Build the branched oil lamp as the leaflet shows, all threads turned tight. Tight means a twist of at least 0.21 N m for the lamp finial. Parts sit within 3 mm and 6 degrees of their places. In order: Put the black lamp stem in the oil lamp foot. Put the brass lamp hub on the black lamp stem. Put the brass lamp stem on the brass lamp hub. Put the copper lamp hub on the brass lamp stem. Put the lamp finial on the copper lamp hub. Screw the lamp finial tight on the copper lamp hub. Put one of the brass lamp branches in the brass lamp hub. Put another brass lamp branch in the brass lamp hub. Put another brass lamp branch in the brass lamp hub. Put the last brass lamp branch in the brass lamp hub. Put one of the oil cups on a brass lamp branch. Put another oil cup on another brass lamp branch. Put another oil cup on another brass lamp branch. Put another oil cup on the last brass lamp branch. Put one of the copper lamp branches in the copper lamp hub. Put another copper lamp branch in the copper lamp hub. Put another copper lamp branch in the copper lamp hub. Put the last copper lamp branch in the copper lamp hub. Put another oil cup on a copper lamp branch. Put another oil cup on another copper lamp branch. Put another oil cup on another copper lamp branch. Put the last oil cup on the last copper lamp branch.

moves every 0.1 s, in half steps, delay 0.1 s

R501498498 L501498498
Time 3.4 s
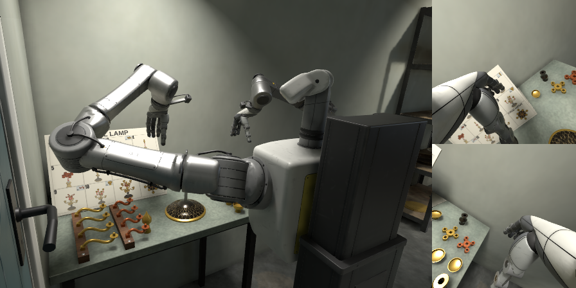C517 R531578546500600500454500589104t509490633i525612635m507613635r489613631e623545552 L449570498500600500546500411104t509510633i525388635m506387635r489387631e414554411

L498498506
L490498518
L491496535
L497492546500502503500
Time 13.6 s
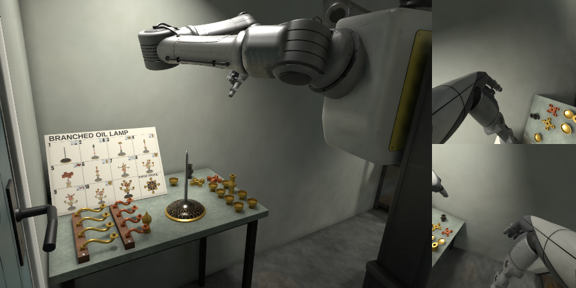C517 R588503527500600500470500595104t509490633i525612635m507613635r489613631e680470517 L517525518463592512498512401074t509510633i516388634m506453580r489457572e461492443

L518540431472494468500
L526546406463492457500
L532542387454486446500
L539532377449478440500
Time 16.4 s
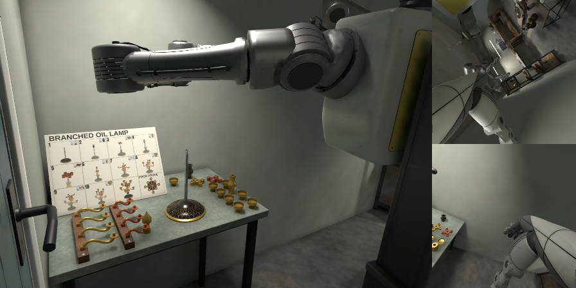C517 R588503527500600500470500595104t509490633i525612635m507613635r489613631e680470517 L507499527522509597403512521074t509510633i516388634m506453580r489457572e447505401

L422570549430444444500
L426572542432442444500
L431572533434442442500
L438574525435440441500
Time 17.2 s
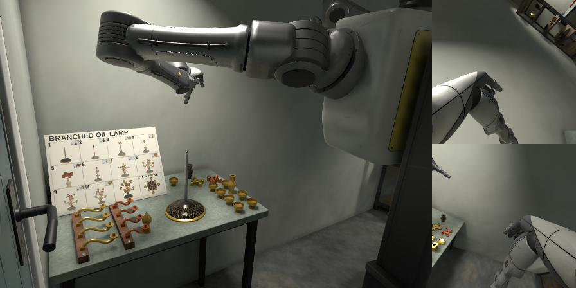C517 R588503527500600500470500595104t509490633i525612635m507613635r489613631e679470517 L477532540500585553464550421074t509510633i516388634m506453580r489457572e447490409

L468564488450428445500
L476560485451428447500
L483550483457434455500
L490538484467444465500
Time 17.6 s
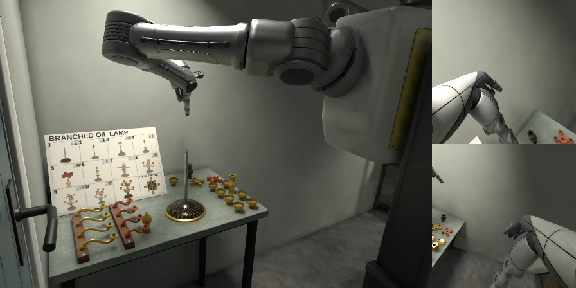C517 R588503527500600500470500595104t509490633i525612635m507613635r489613631e680469517 L471547537519595525523520405074t509510633i516388634m506453580r489457572e448489414

L496524486477460477500
L498512490486476488500
L501506493491486492500
L501506493492488493500
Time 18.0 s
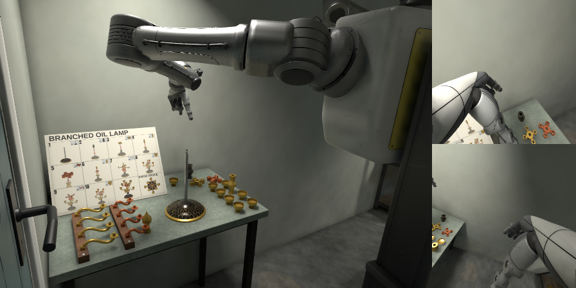C517 R588503527500600500470500595104t509490633i525612635m507613635r489613631e680469517 L469553534532594515552496415074t509510633i516388634m506453580r489457572e449490417

L501504496495492496500
L503500497
hold
hold
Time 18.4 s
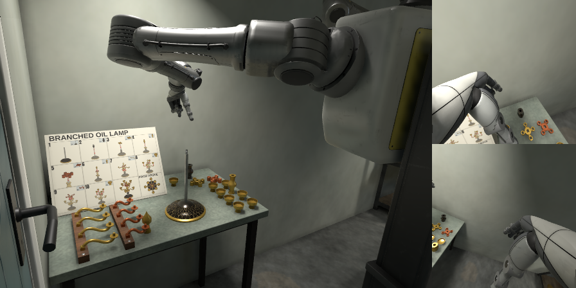C517 R588503527500600500470500595104t509490633i525612635m507613635r489613631e680469517 L469554534534593514557491418074t509510633i516388634m506453580r489457572e449490418

hold
hold
hold
L504496498
hold
hold
L504498498
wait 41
R522500508 L504492498t501496501i500506501
R543504524502498501500 L508488499t501493501i500509501
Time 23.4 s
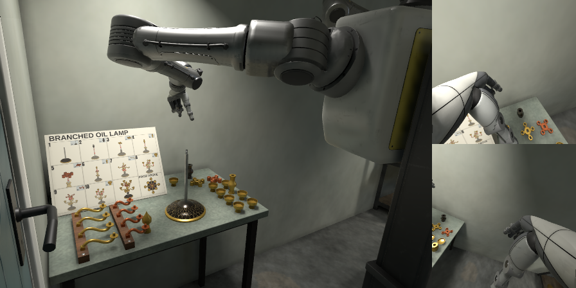C517 R588503527500600500470500595104t509490633i525612635m507613635r489613631e680469517 L470554534534593514556492418074t509510633i516388634m506453580r489457572e449490418

R567510542506484502500 L514488502t502490501i500511501
R579518556510470501500 L522492506t502490500i500510500
R576540553505462494500 L523502510498500499500t502490500i500510500
R559556541498464487500 L521512513t502491500i500511500
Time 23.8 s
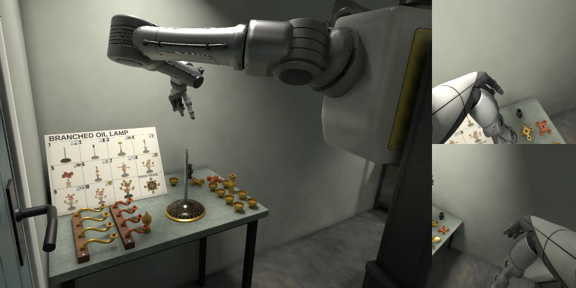C517 R598505535500600503460497592104t509490633i525612635m507613635r489613631e695473512 L472553534534593514556492418057t510500634i516400636m506453580r489457572e450490419

R543554530495476488500 L514524515496500499500t502490500i500511500
R530536521 L511532515492502501500t502490500i500511500
R518516510 L508536515487502502500t502490500i500505500e516508546
L508540515486502504500t502491500i500505500e518508553
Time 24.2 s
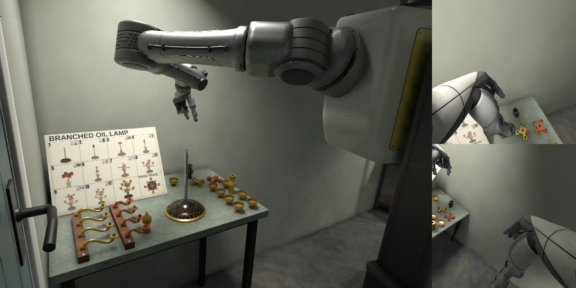C517 R609515543506600502444502583104t509490633i525612635m507613635r489613631e705479508 L475557538534593510556488418039t512488634i516414635m506453580r489457572e451493424

L504544520485502505500t499500500
L500548518486504504500t499497499i500508499m500500498r500499498
L495552517487504502500t500502500i500502500m500500501r500499500
L492554515490502502500t501497500m500500501
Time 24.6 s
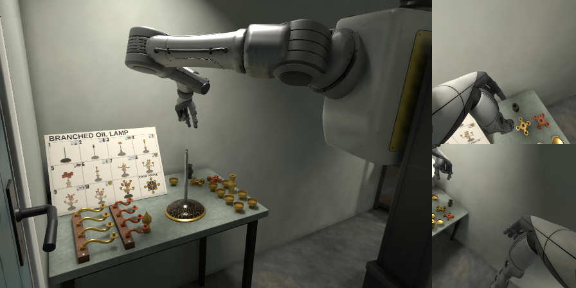C517 R610515543506600502444502583104t509490633i525612635m507613635r489613631e705480507 L476566541533595500554481418030t513482634i517419635m506453580r489457571e455495433

L491552513497500500500t500498500i500502500m500500501r500500501
L489552512501500498500t500493499i500507499m500500498r500500498
L486552509505500497500t500499500i499499500m501500500r500501500
L486552509508500497500m500500501
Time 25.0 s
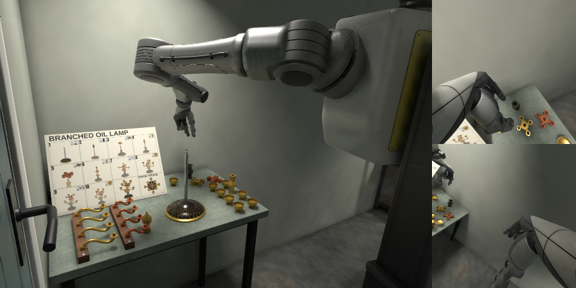C517 R609515543506600502445502583104t509490633i525612635m507613635r489613631e705480507 L473579545533594496553477418023t514478634i517424635m506453579r489456570e459503439

L484552510512498495500e509538505
R501500498 L483552507515498492500i500499500
L482552505516496490500
L482552505518496492500
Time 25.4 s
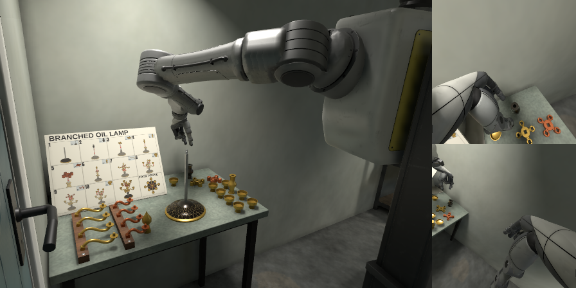C517 R609515543506600502445502583104t509490633i525612635m507613635r489613631e705480507 L471589547537593502553481417027t514479634i516419635m507453580r489457571e459509439

L482554505518498492500
L482554505518498492500
L482550505517498493500
L485546505514498493500
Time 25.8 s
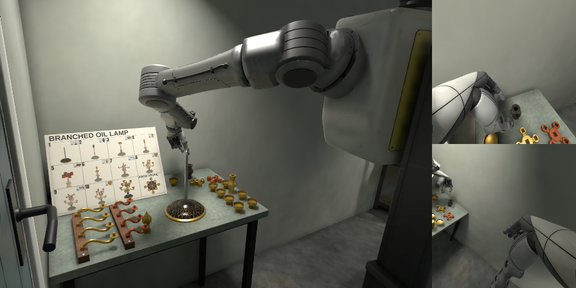C517 R609516543506600502445502583104t509490633i525612635m507613635r489613631e705480507 L466601549543589515553488416027t514479634i516420635m507453580r489457571e462521437

L488540505512498495500
L492536503510500495500
L496530502505500497500
L499522502504500498500
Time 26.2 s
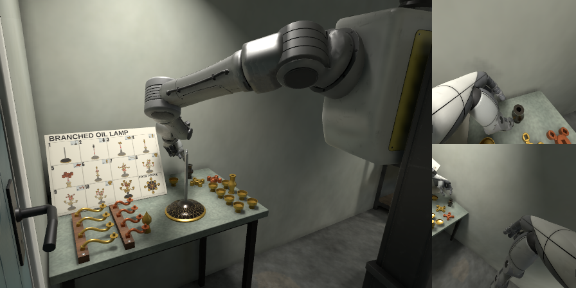C517 R609516543506600502445502583104t509490633i525612635m507613635r489613631e705480507 L464609551547586521553492416027t514479634i516420635m507453580r489457571e464526438

L500516500504498498500e514510517
L502514501
L504510501
L504508498500500500500
